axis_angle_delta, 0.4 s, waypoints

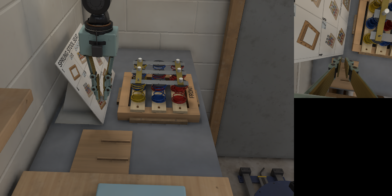R 945 -259 1005, 2 0 -100, -96 29 -2, 14. Base. Camera 1049 648 1575, -24 -80 -55, -96 28 2

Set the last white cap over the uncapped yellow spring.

position: -12.1 -6.1 5.3; rotation: -0.01 1.00 -0.04 1.2; gripper: 0.0
base: 0.0 0.0 0.0
